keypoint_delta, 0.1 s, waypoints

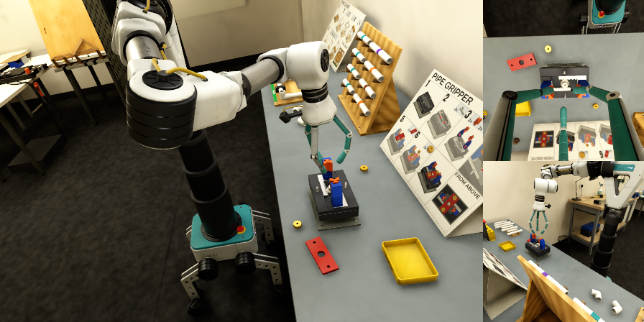R 130 558 681, 11 99 0, 51 -6 86, 47, tips 0 -30 200, 26 15 200, -25 15 199. Base. Camera 740, -12 59 80, 98 19 0

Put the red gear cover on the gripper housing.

R494502455468499498519500493t500493500i507504500m493504500 B500499500
